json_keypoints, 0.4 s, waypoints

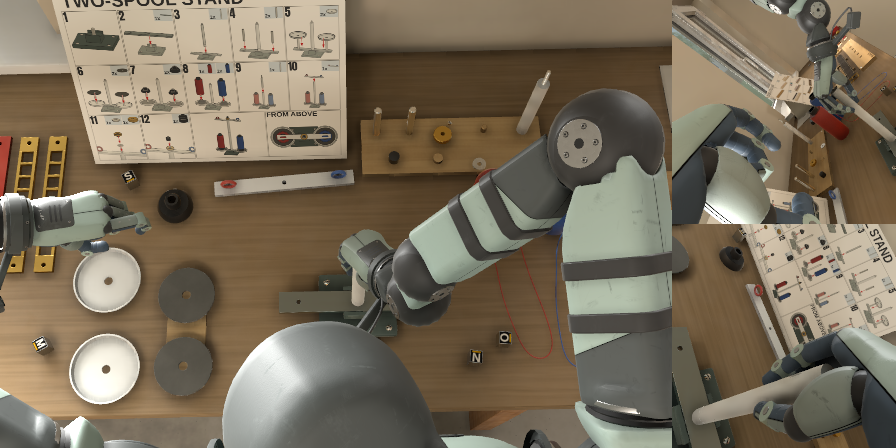R 371 -1 937, -1 0 -100, 87 49 -1, 11, tips 13 27 104, 21 51 106, 4 50 104, -8 35 47. L 383 279 1073, 9 -41 -91, -19 89 -42, 28, tips 13 -11 90, 13 -67 91, 5 -36 62, -8 -34 55. Base. Camera 77 30 1935, 35 0 -94, -3 -100 -1
{"right": {"points": [372.3, -0.3, 1057.2, 357.8, -8.1, 937.3, 384.7, 7.1, 937.0], "thumb": [12.7, 27.0, 104.4], "index": [20.7, 50.7, 105.7], "middle": [4.3, 50.4, 104.4], "ring": [-8.4, 35.5, 47.2]}, "left": {"points": [372.1, 328.4, 1182.1, 378.2, 299.9, 1063.3, 387.3, 257.7, 1083.4], "thumb": [13.2, -11.4, 90.4], "index": [13.0, -67.1, 91.3], "middle": [5.5, -36.1, 62.0], "ring": [-8.4, -33.7, 55.2]}, "base": [0.0, 0.0, 0.000]}

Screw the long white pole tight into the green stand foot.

{"right": {"points": [372.3, 0.8, 1057.7, 361.9, 0.5, 937.7, 381.9, 1.1, 937.7], "thumb": [13.6, 35.9, 101.9], "index": [19.2, 46.0, 103.7], "middle": [5.3, 47.4, 103.5], "ring": [-8.4, 36.5, 47.2]}, "left": {"points": [372.1, 328.2, 1182.1, 378.2, 299.7, 1063.3, 387.3, 257.7, 1083.4], "thumb": [13.1, -11.4, 90.2], "index": [12.8, -67.7, 91.3], "middle": [5.5, -36.6, 61.8], "ring": [-8.4, -33.6, 54.4]}, "base": [0.0, 0.1, 0.000]}
